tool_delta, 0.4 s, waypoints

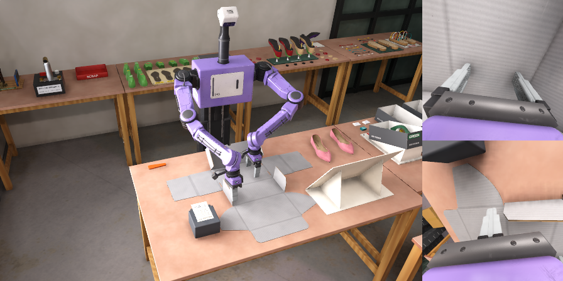R 127 1184 1257, 9 96 -26, -34 27 90, 0. L 248 1241 1549, 0 100 0, -35 0 94, 94. Base. Camera 1255, 1 56 83, 100 -1 0

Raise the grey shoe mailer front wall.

R501499506500500500500 L499501513500500500501 B500500500
